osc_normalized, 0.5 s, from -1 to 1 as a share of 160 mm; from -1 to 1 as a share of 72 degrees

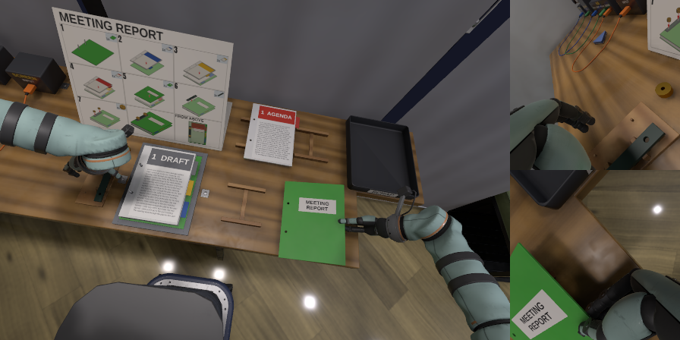R 400 -423 52, 4 96 -29, 3 -29 -96, 0, tips 13 35 103, 18 43 105, 3 43 105. L 423 218 62, 0 0 -100, 3 -100 0, 81, tips 13 10 103, 18 -89 104, 3 -90 105. Base. Camera 212 -136 679, 43 -5 -90, 12 -99 12

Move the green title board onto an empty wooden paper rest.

[0.013, -0.002, -0.064, -0.178, 0.036, 0.007, 1.00, -0.039, -0.253, 0.177, 0.021, 0.203, 0.127, -0.009, 0.096, 0.056, 0.000, 0.000, 0.000, 0.000, 0.000, 0.000, -1.00, 0.000, 0.000, 0.000, 0.000, 0.000, 0.000, 0.000, 0.000, 0.000, 0.000, 0.000, 0.000]
